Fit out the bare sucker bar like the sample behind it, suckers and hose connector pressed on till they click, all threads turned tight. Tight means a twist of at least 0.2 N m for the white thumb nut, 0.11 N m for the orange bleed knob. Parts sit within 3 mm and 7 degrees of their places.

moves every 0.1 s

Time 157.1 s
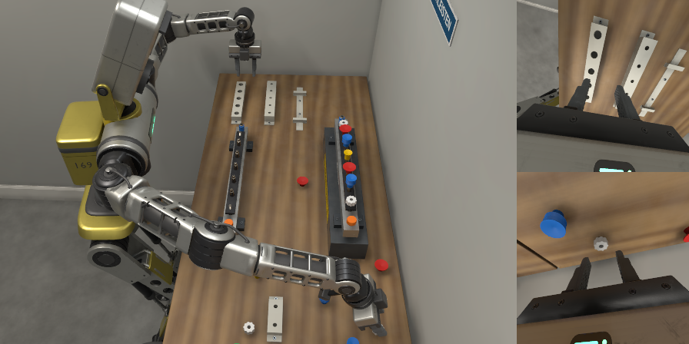C545 R568768387548588497506500600046e472704398 L485749621500600500600500494046e414707629

R500524501
R500525501
R501516500
R500508500499500500500
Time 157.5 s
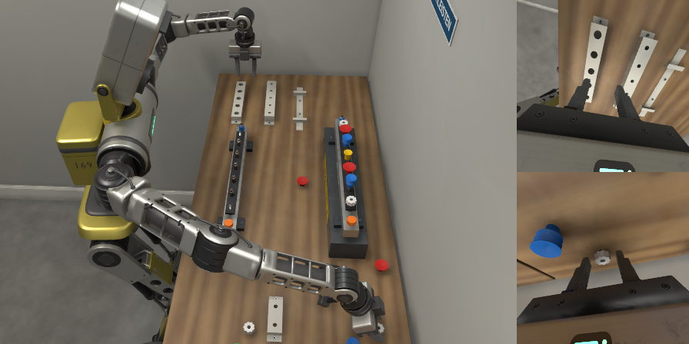C545 R568776387548588497506499600046e473709400 L485749621500600500600500494046e414707629

hold
hold
hold
R500500499500500500460
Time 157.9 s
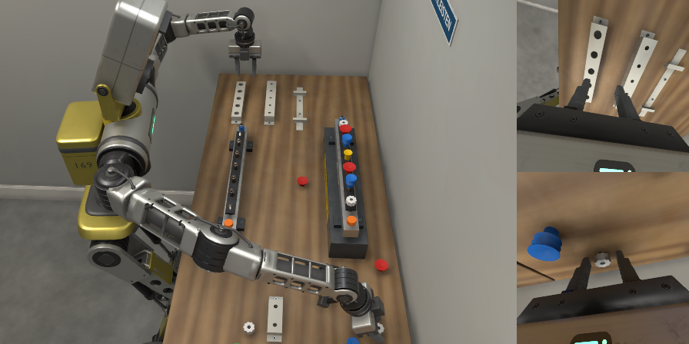C545 R568777387548588497506500600046e473709400 L485749621500600500600500494046e414707629

R500500499500500500460
R500500500500500500466
hold
hold
hold
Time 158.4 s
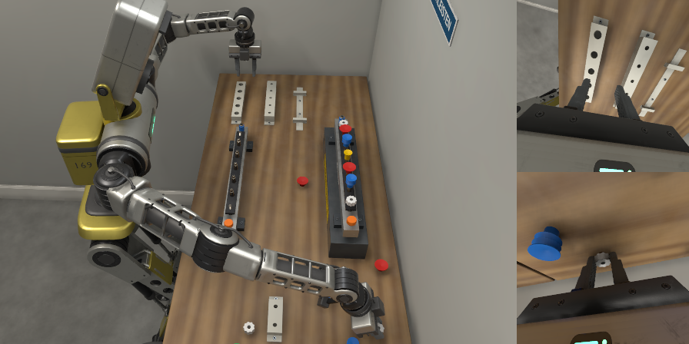C545 R568777387548588497506500600026e473709400 L485749621500600500600500494046e414707629

R500493500
R499485501
R496476506500498500500
R492471514500496500500
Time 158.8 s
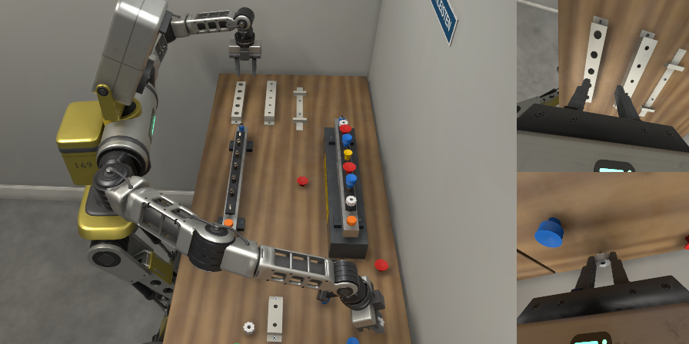C545 R567770389548588497504500600026e472705398 L485749621500600500600500494046e414707629

R484473528501495500500
R477478540501494500500e480477480
R473485547500493501500e481487482
R473489550500493501500
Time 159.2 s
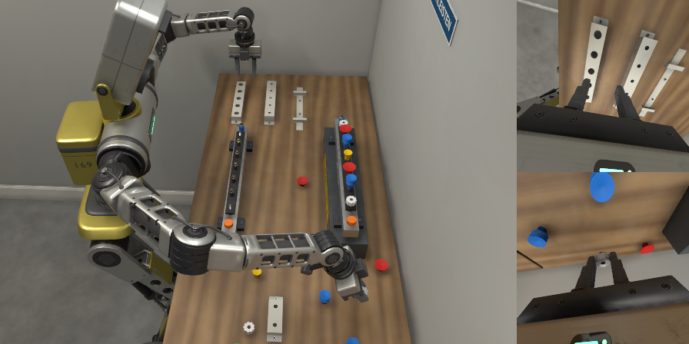C545 R557761406548588502496500600026e464696390 L485749621500600500600500494046e414707629

R473493551500493500500
R472495551500493500500
R471496551501493501500
R471496551501493501500
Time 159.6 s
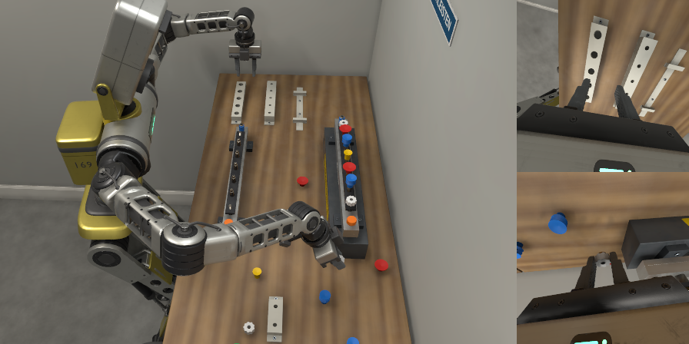C545 R546759428547588507486500599026e460692388 L485749621500600500600500494046e414706629

R472496550500493500500
R472496550500493500500e505489508
R472496551500493500500e507489510
R471496550500493501500e510490513
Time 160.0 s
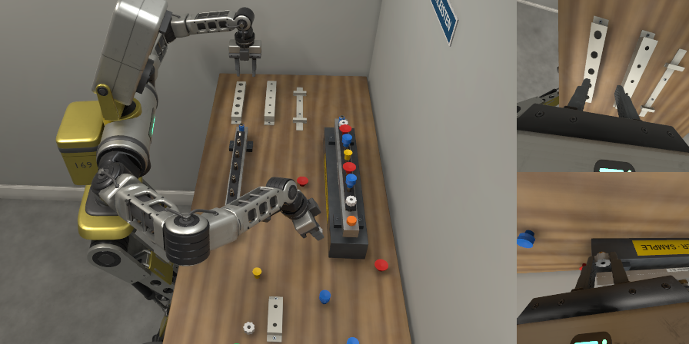C545 R534757450547588511476501597026e462688391 L485749621500600500600500494046e414707629

R472495550500493501500e512490516
R472495550501493500500e513489519
R471496551501493500500 L500500500
R472495550500493500500
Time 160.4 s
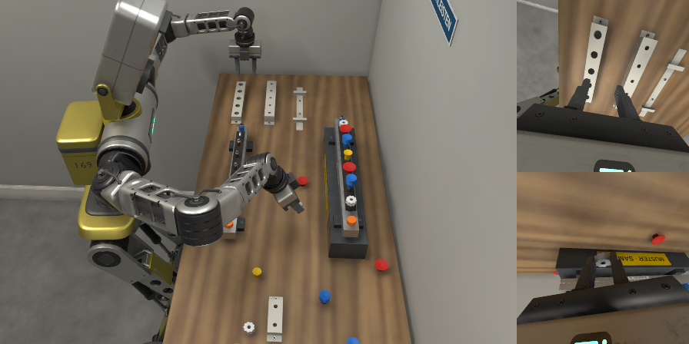C545 R522755471545588516466500594026e468684398 L485749621500600500600500494046e414707629

R472496550500494500500
R472496550500494500500e517490533
R471496550500493501500e516490537
R471495550500493501500e514490538
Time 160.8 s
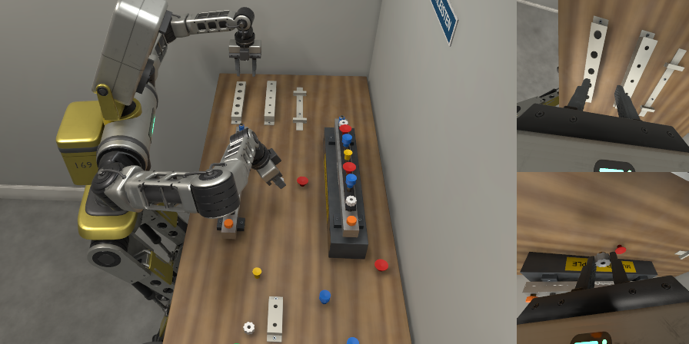C545 R509753493543588520457500590026e475680413 L485749621500600501600500494046e414707629

R471496550501493500500e513493540
R472495550501493500500e511494542
R472495550500493500500e509496545
R472496550500493500500e506496546
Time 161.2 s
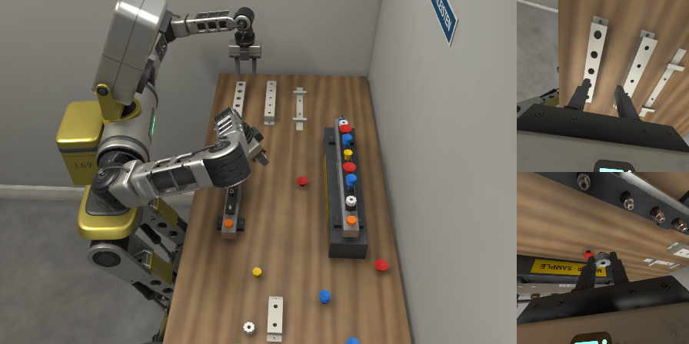C545 R497751514541588524448500586026e480677431 L485749621500600501600500494046e414707629

R472496550500493500500e502496547
R471495549501493500500e499497547
R471496549501493500500
R472497549500493500500
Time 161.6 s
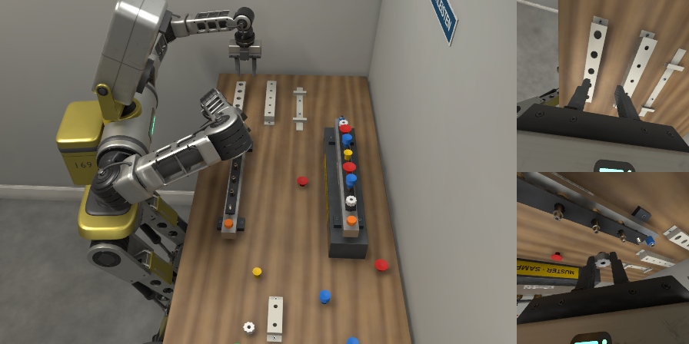C545 R485750535538588529440500580026e480676451 L485749621500600501600500494046e414707629

R474503546500494500500
R477508540501495500500
R485512526501496500500
R493513513500497500500
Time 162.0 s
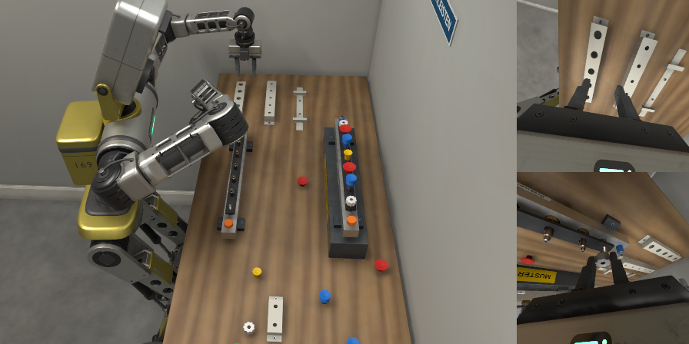C545 R477753550536588531435500576026e478679467 L485749621500600500600500494046e414707629

R498509504
hold
hold
hold
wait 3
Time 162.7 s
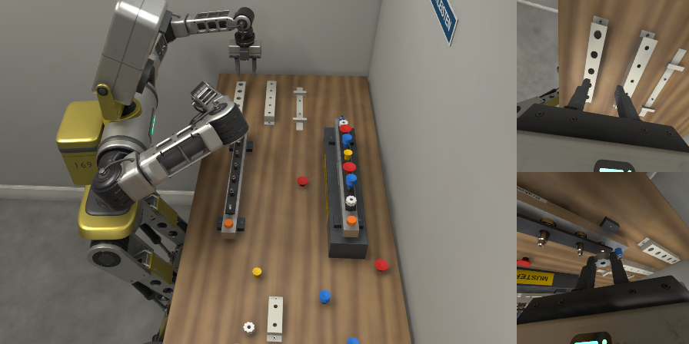C545 R477755550536588531434500575026e478681469 L485749621500600500600500494046e414707629

R508502506
R515503512
R511504510
R504503504
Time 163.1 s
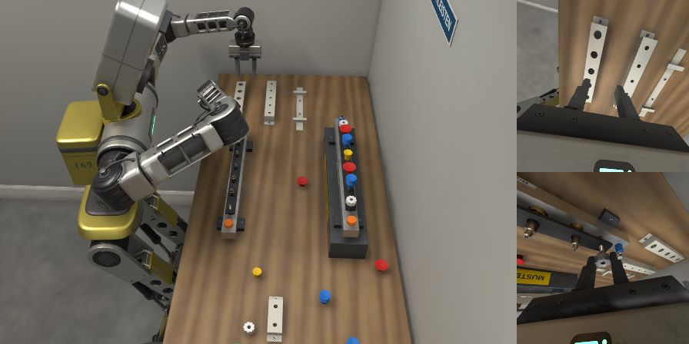C545 R481756554536588531434500575026e478683471 L485749621500600500600500494046e414707629

R500505500
R500508499
R500508500
R500505500
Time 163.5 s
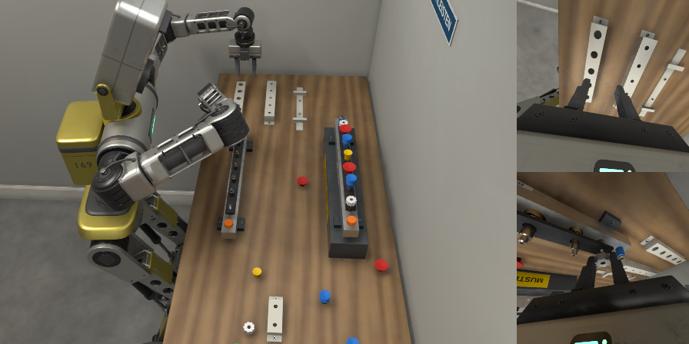C545 R481759554536588531434500575026e478684471 L485749621500600500600500494046e414707629

R500502500
hold
hold
R501501500500500500513
hold
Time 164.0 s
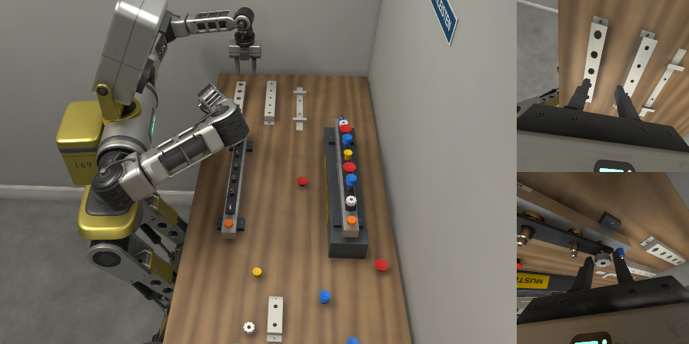C545 R481759554536588532434500575039e478685471 L485749621500600500600500494046e414707629

hold
R500500500
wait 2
R500491500
R500481499500500500507e497487496
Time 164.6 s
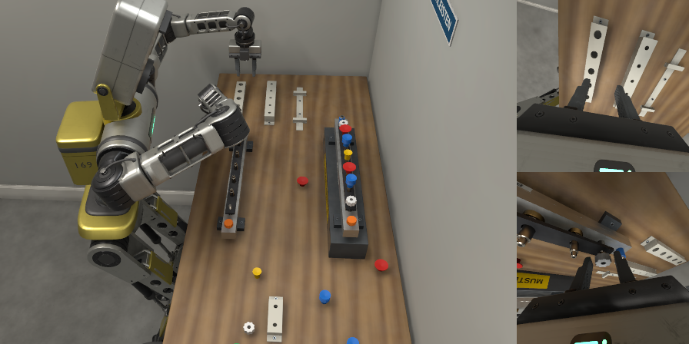C545 R481758554536588532434500575039e478684471 L485749621500600500600500494046e414707629

R500476493500498501500
R500477485499496502500
R501483470497495502500
R502489457497494503500
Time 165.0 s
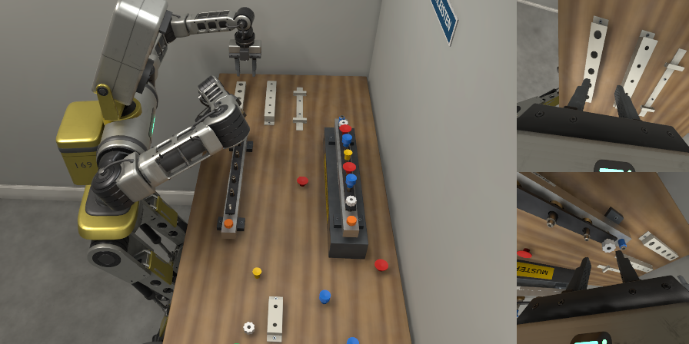C545 R481749547533589532431500572046e479678462 L485749621500600500600500494046e414707629

R502496449497493503500
R503502446497493503500
R503506446496493503500
R503506446496493504500e497501447 L500500499
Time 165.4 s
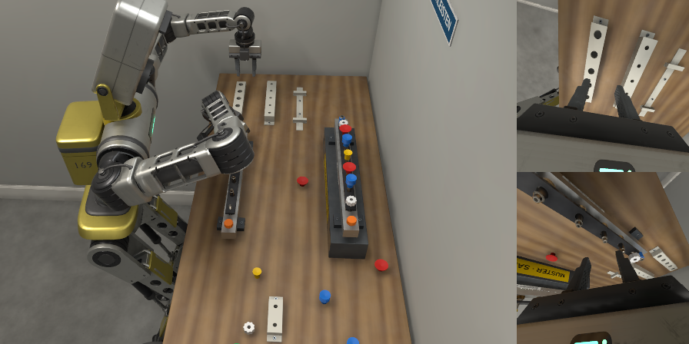C545 R482748525526592531423500564046e481678440 L485749621500600500600500494046e414707629

R503506445495493503500 L500500494
R502506445495493503500 L499499486
R503507445496493503500 L498499473
R503506445496493503500 L498498462
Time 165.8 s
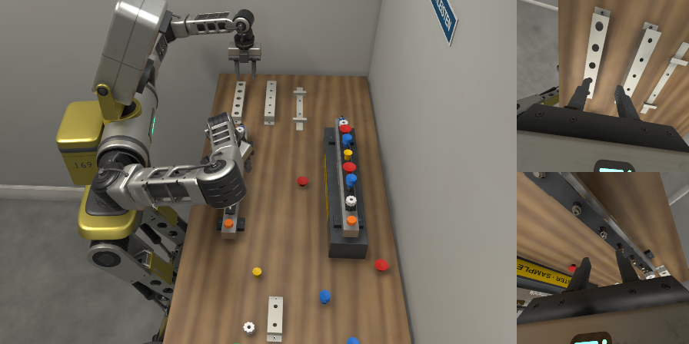C545 R483751501519594528417500556046e477680416 L484749615500600500600500494046e415707628

R503506445496493503500 L498498454
R503506446495493502500e473509452 L497498450e514498498
R503506446495493502500e469509455 L496498449
R503505446495492502500 L497497450
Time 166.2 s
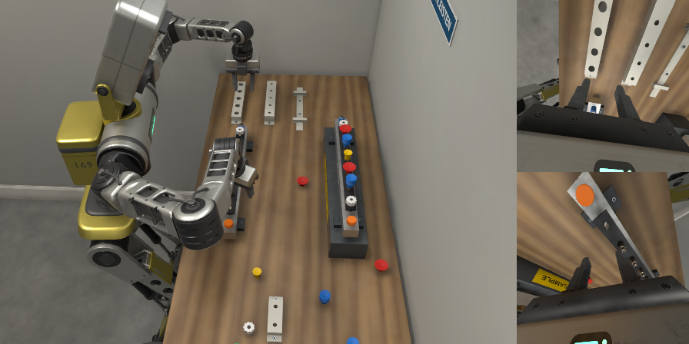C545 R484753478513596524412500547046e465685395 L483748594500600501600500494046e421706628

R503505445495492502500 L497498449
R503506445495493502500 L497498449499500500500
R503506445495493502500 L497498449
R503506445495493502500 L497498450
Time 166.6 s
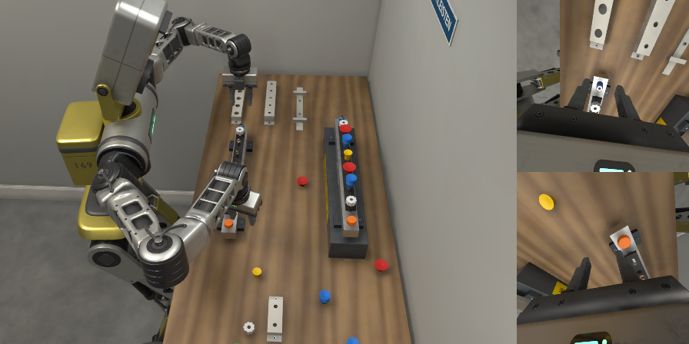C545 R485756454507598519407500537046e449693380 L481747572500600500600500494046e434707624

R504506445495493502500 L497500452
R504505446495493501500 L497502458e532498484
R504505446495492501500 L498505471
R504505445495492501500 L499507484
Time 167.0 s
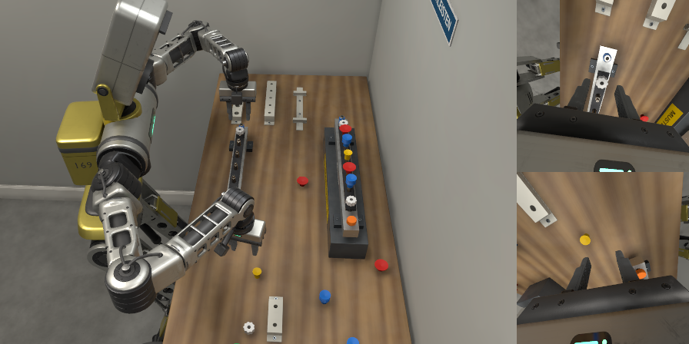C545 R487758431504599513404500527046e434700372 L480748555500600501600500494046e447707617

R504505445495493501500 L500506493
R504505445495493501500
R504506445495493501500
R504508446495493500500
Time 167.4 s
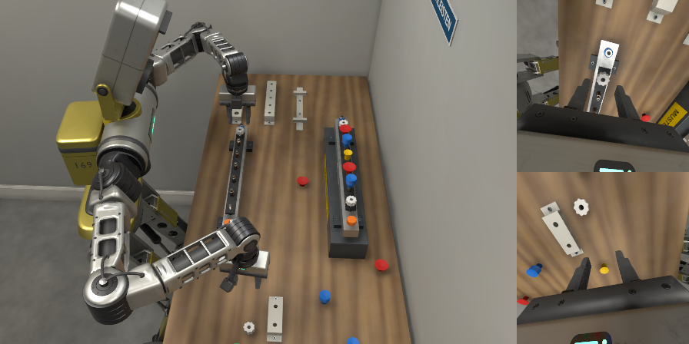C545 R488760407501600507401500517046e424705370 L480749553500600500600500494046e448708616

R503513451495493500500
R503517458495493500500
R502518473496495500500
R501515487498497500500
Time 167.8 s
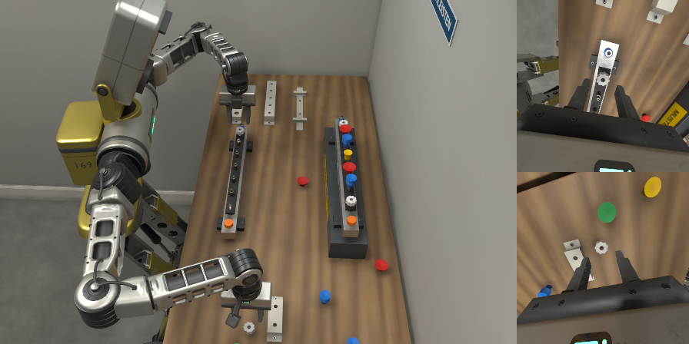C545 R489767390500600501400500508046e420707369 L480749553500600500600500494046e448708616

R501509496
hold
hold
hold
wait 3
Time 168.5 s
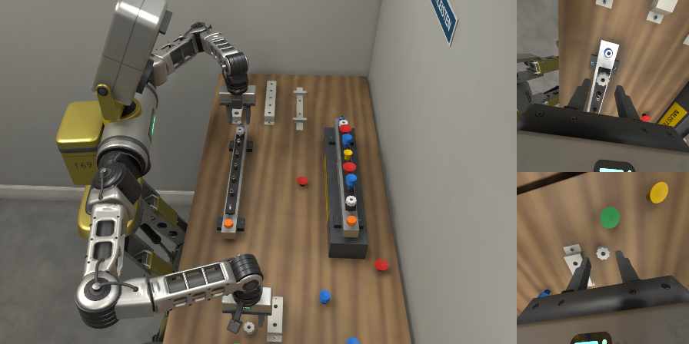C545 R489769389500600500400500507046e420708369 L480749553500600500600500494046e448708616

R499510500
R499520500
R500520500
R500514500
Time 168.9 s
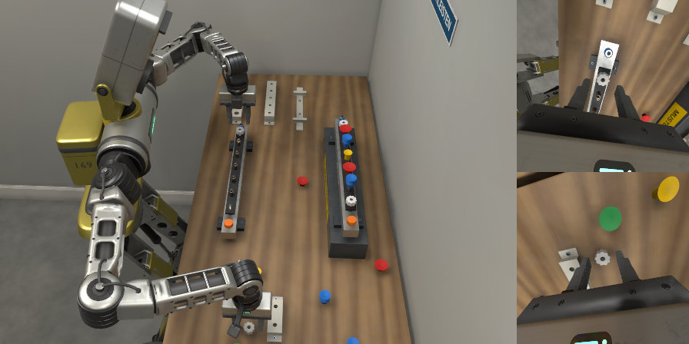C545 R489775389500600500400500507046e421708369 L480749553500600500600500494046e448708616

R500507500
R500502500
hold
hold
R500500500500500500460
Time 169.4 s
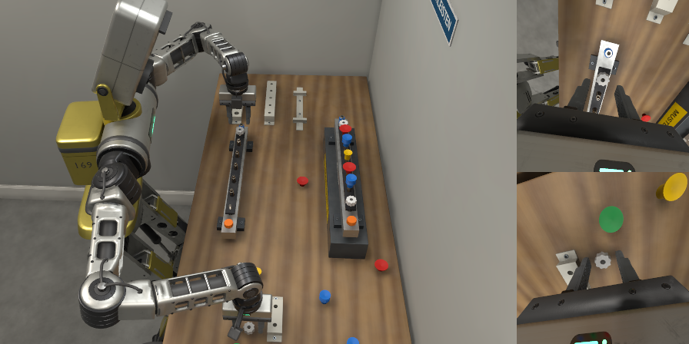C545 R489777389500600500400500507046e421708369 L480749553500600500600500494046e448708616

R500500500500500500460
R500500500500500500472
hold
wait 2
R500493500
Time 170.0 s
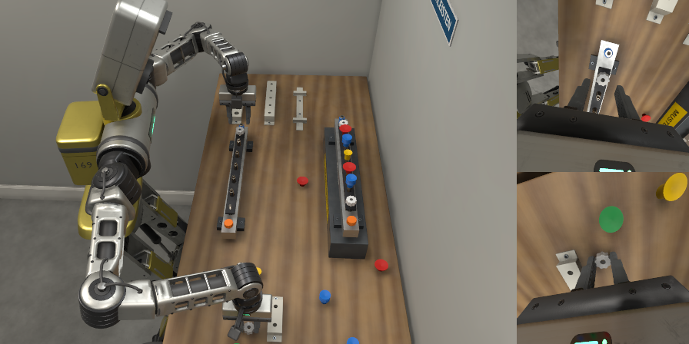C545 R489777389500600500400500507026e421708369 L480749553500600500600500494046e448708616

R500486502500499500500
R498482510500495500500
R497483521500491500500
R495484534500487500500
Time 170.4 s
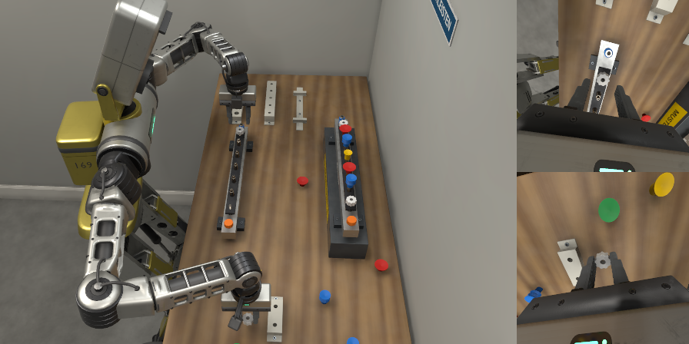C545 R488770393500600500400500500026e420707369 L480749553500600500600500494046e448708616

R493485545500484500500
R492486551500482501500
R492487552500482501500
R492487552500482500500
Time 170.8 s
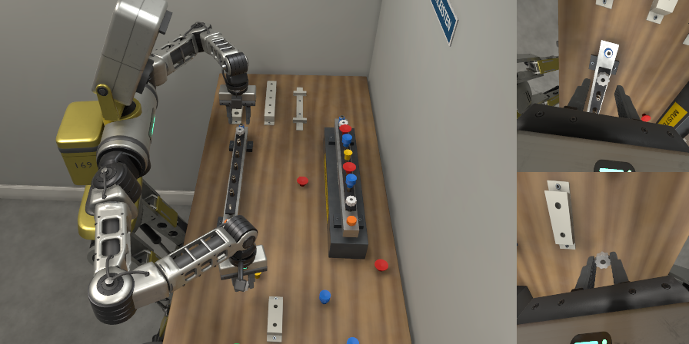C545 R485764414500600500403500475026e428705370 L480749553500600500600500494046e448708616

R492487552501482500500e531486510
R492488552501482500500e535483513
R492487551500482500500e539482518
R492487552500482500500e540482520
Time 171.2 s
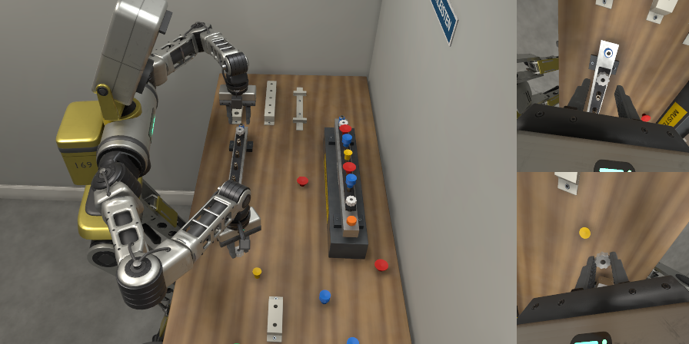C545 R482759436500600499414500450026e443698376 L480749553500600500600500494046e448708616

R492487552501482500500e541482526
R492487552501482501500e541482530
R492488551501482501500e539482534
R493490549501483500500
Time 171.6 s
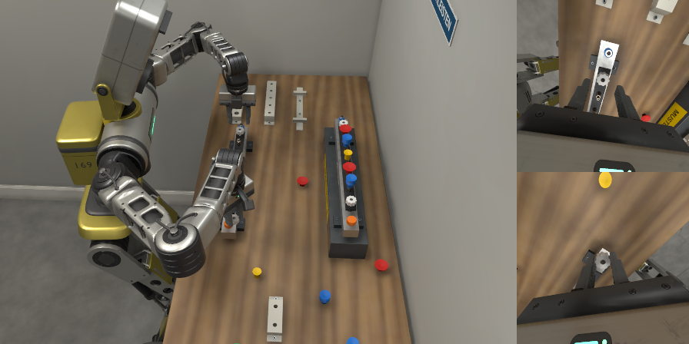C545 R479753458500600500430499428026e461690389 L480749553500600500600500494046e448708616

R493493544500485500500
R495499531500489500500
R497503518501493500500
R499504508501496500500
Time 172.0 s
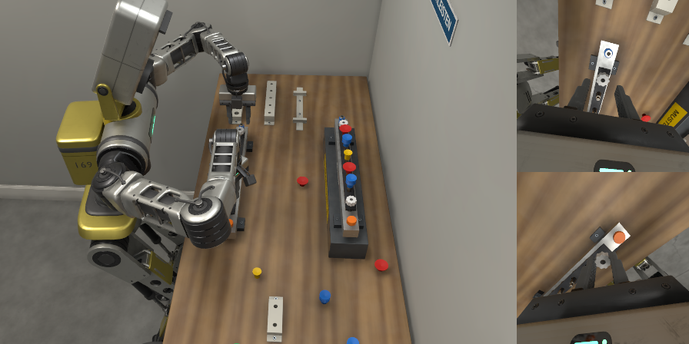C545 R476752472500600500444500417026e471687401 L480749553500600500600500494046e448708616

hold
hold
hold
hold
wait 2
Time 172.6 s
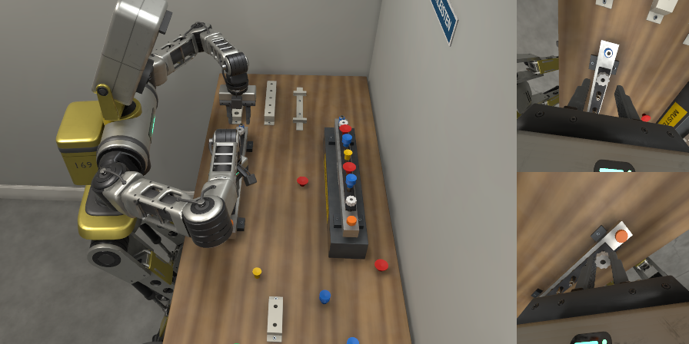C545 R476753473500600500445500417026e471688401 L480749553500600500600500494046e448708616

R498503501
R496506502
R496507501
R498507500
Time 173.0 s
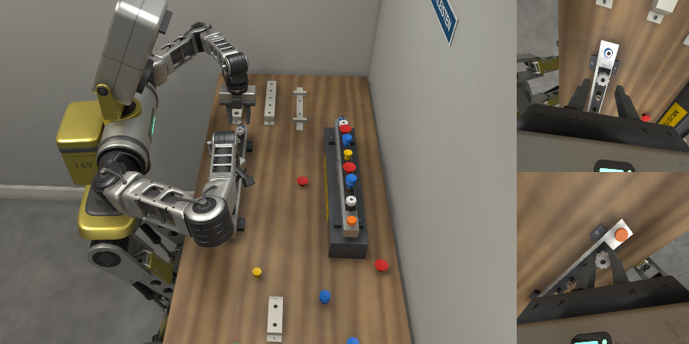C545 R475755473500600500445500417026e472688402 L480749553500600500600500494046e448708616

R500508500
R500509500
R500509500
R500508500
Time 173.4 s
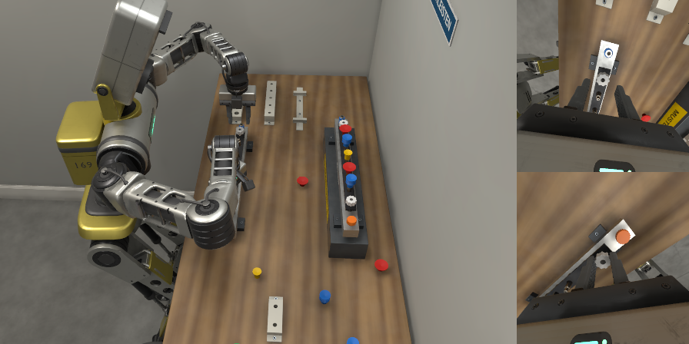C545 R475759473500600500445500417026e473690402 L480749553500600500600500494046e448708616

R500505500
hold
hold
L500501500500498500495
L500502500500494500500
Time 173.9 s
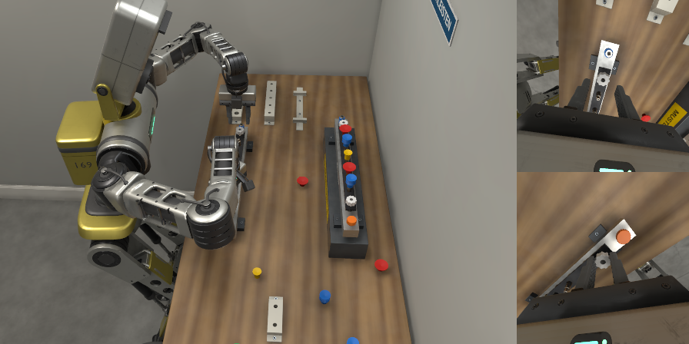C545 R475759473500600500445500417026e473691402 L480749553500600500600500495044e448708616

L501504500500490500500
L501506500500486500500
L501507500500484500500
L500507500500484500500
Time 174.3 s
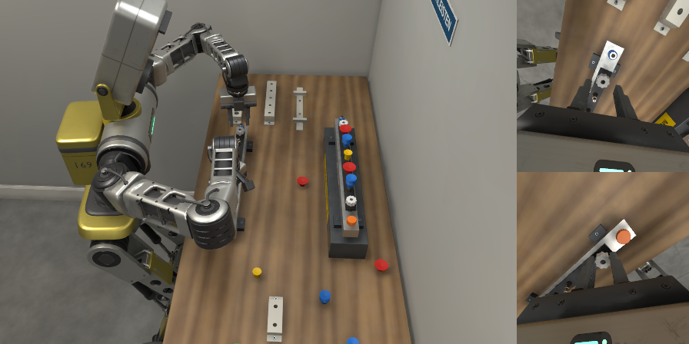C545 R475759473500600500445500417026e473691402 L480752553500600500599500513041e448709617

L500507500500484500500
L500507500500484500500
L501507500500484500500
L501507500500485500500
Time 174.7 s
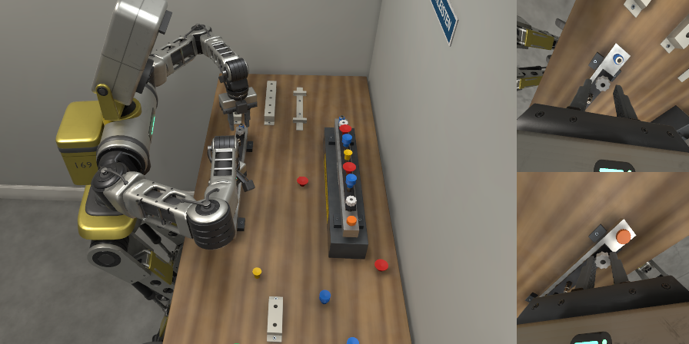C545 R475759473500600500445500417026e473691402 L480755553500600500593500537041e447710617

L501510500500490500500
L500513500
L500510500
hold
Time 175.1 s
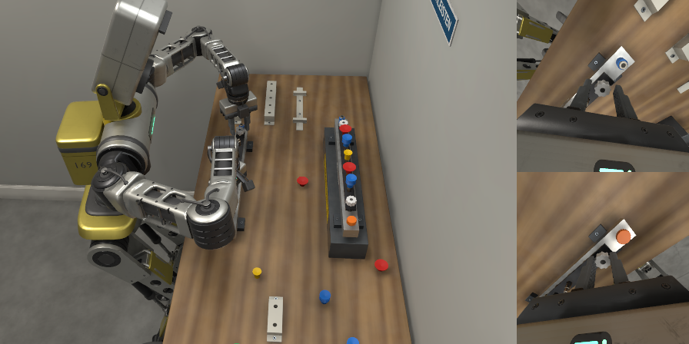C545 R475759473500600500445500417026e473691402 L480759553500600500589500545041e447712617

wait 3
L500500499
L500500499500500500460
hold
hold
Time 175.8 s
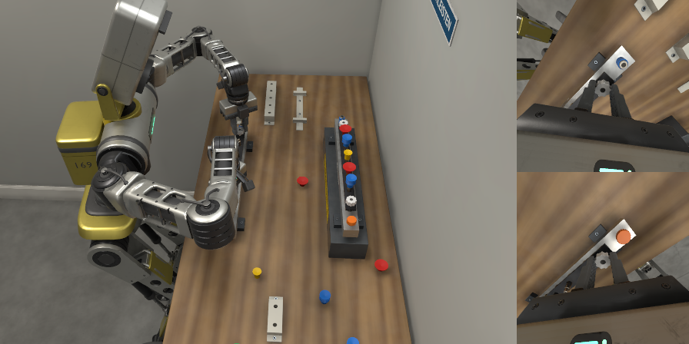C545 R475759473500600500445500417026e473691402 L480759553500600500590500545026e447712617

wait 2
L500501499
R500503499500504500500 L500503499500503500500
R500503499500522500500e499495501 L500503499500517500500
R500503499500541500500 L500503499500531500500
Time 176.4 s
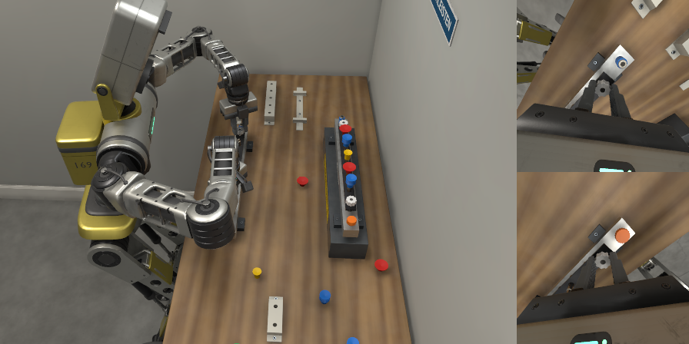C545 R475759473500600500435500424026e473690402 L480759553500600500593500536026e447712617

R500503499500550500500 L500503499500539500500
R500503499500552500500 L500503499500541500500e500498500
R500503499500553500500 L500503499500541500500
R500503499500553500500e500496502 L500503499500540500500
